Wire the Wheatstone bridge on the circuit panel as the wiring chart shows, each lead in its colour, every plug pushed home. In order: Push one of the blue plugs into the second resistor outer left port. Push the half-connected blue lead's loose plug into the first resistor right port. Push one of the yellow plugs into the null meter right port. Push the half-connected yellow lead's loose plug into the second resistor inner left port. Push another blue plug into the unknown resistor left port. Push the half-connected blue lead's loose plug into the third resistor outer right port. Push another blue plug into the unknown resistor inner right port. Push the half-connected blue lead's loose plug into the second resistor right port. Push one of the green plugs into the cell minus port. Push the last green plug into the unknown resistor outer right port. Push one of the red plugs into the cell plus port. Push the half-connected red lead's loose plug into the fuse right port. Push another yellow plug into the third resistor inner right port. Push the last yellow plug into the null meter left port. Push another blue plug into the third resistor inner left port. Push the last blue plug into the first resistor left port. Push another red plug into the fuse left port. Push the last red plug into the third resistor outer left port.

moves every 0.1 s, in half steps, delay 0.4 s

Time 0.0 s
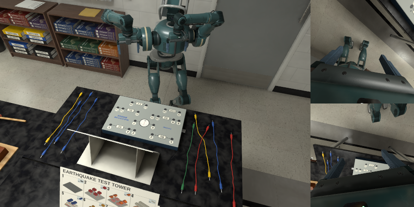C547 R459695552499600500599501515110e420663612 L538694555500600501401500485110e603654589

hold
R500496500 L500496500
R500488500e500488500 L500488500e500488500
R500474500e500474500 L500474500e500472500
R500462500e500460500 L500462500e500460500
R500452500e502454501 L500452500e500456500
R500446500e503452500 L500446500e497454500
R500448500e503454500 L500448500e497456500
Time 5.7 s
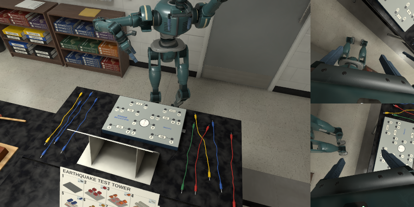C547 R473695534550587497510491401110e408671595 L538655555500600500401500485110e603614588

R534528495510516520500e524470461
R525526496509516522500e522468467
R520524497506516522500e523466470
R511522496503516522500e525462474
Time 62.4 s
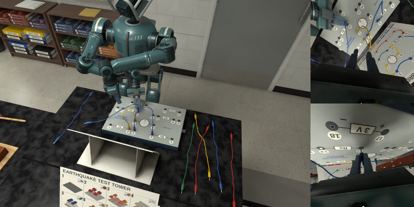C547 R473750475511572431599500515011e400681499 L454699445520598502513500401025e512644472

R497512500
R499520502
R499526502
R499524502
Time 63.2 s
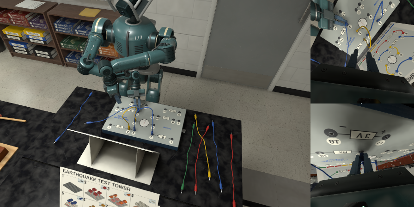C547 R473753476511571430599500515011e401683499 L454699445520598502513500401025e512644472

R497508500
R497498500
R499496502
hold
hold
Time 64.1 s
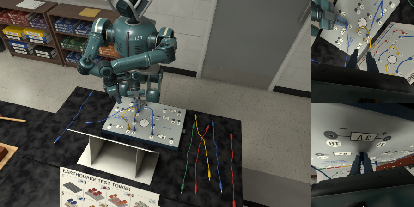C547 R473754475511572432599499515011e400683499 L454699445520598502513500401025e512644472

hold
R499498502
R493480520
R481460538502502501500
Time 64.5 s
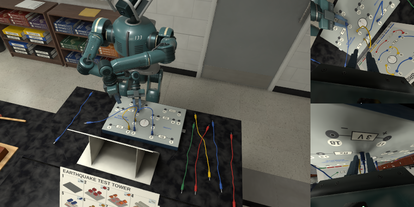C547 R473753476511572431599500515022e400683499 L454699445520598502513500401025e512644472

R455450547504514501500
R430452547512526501500
R411462539518542499500
R407474528523554500504
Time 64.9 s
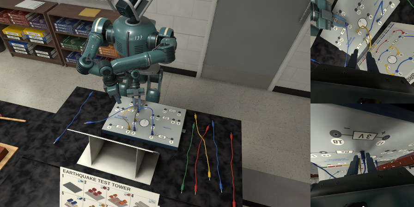C547 R471749479510572432599500515022e399681499 L454699445520598502513500401025e512644472

R404478521527560498500
R406480520526558495500e428508526 L497500500
R401482519524560491500 L480506507500500503500
R400484520523560490500e419486539 L461514516500500507500
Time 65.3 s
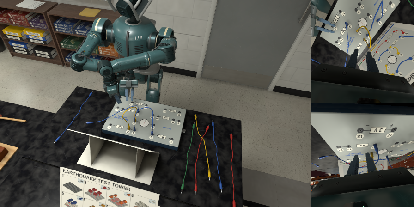C547 R454741488493580440599499487026e389678501 L454699445520598502513500401025e512644472

R402482522522560487500e415466547 L440538523498500519500
R406480520521560486500 L428560526496500532500
R406480520519558484500 L421574529495498541500
R404480518517558480500 L419578532494498545500
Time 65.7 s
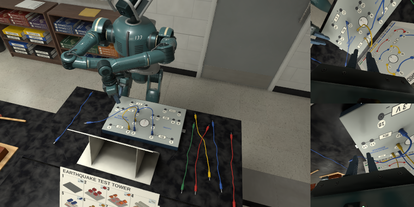C547 R434737492478590462585499448026e373677507 L450701446517598502513500401025e510644472

R403480520514560478500 L415578534495500546500
R403482520511558478500 L416578532495500546500
R406482520510558477500 L417582531494498548500
R404482518508558476500 L421586529493498547500
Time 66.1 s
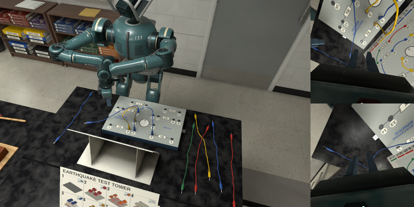C547 R414732497478596485556499417026e353674522 L434715452491600498514500401025e511652469

R403480520505558476500 L425588527494500545500e494564495
R404480521502558477500 L432590524495500541500
R403480520498558476500 L446588519497500528500
R404482521495554476500 L463578510498500513500
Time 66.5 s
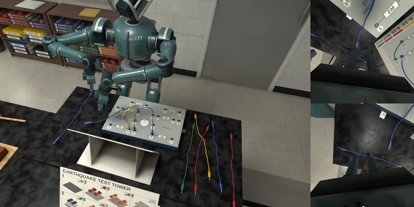C547 R394728501492600498516499401026e338674547 L417732458460591494515500401025e511665467

R408482519496540482500 L480546503
R420484517497524490500 L494518501
R453490510500510497500
R482498504 L501502498
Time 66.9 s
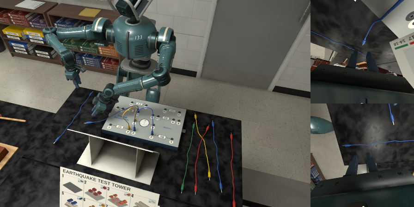C547 R374724506510599497475500403026e333673573 L405750462443581491515500401025e506678467

hold
hold
L485526494501500498500
L468552486502502494500
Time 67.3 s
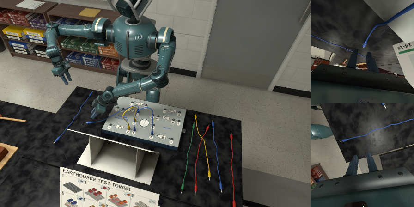C547 R363722508514599495464500407026e333672582 L404752462442581491515500401025e505680468

L464560485500502493500
R500500500 L471548488499500494500
L483536492500500497500
L491526496
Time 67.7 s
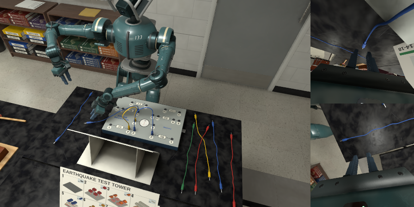C547 R363722508514599495464500407026e333672582 L401758461444582492514500401025e501684469

L494514498
hold
hold
hold
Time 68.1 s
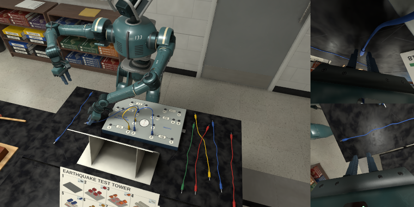C547 R363722508514599495464500407026e333672582 L397766459446584492514500401025e494690473

L500502500500500500474
hold
hold
hold
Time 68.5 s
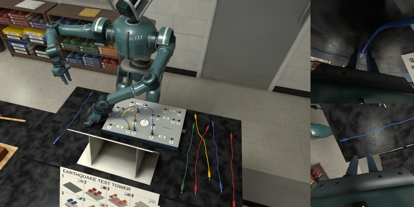C547 R363722508514599495464500407026e333672582 L397766459446584492514500401025e494690473

hold
hold
hold
hold
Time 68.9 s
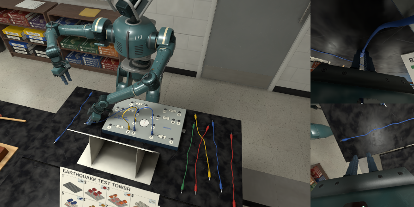C547 R363722508514599495464500407026e333672582 L397766459446584492514500401012e494690473

L502470501
L506438502501498498500
L516406499502488494500e512426481
L522394501504476485500
L526394502507460478500
L529402504510448473500
L532410504513442472500
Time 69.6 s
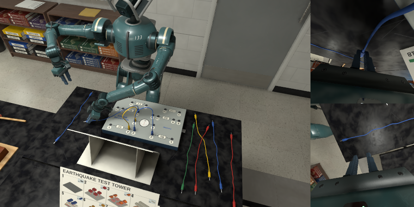C547 R363722508514599495464500407026e333672582 L397758459447584491516500401011e496682470

L536412502516440472500
L540414503520440473500
L545416503522440474500
L552420504524440478500
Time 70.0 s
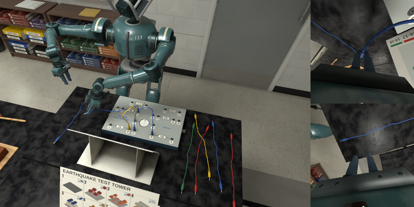C547 R363722508514599495464500407026e333672582 L403736459464592483544500410011e494664471

L559424504527440480500
L566432505529440484500
L571438505531440488500
L580446507533440489500
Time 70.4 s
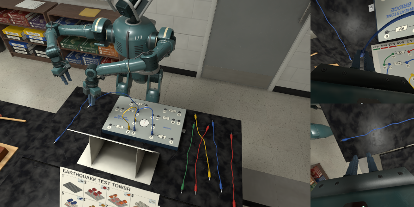C547 R363722508514599495464500407026e333672582 L412718460489598486578500437011e492653474

L584454508533440492500
L588464509534440498500e589490484
L592470506533440502500e605496486
L595478506534440505500e620504492
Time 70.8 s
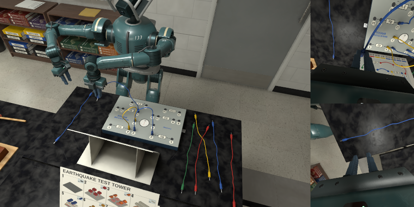C547 R363722508514599495464500407026e333672582 L426705461500600505597501476011e500648472

L594484508534440508500
L594490508532442511500
L594494508529442514500
L596500509528440519500
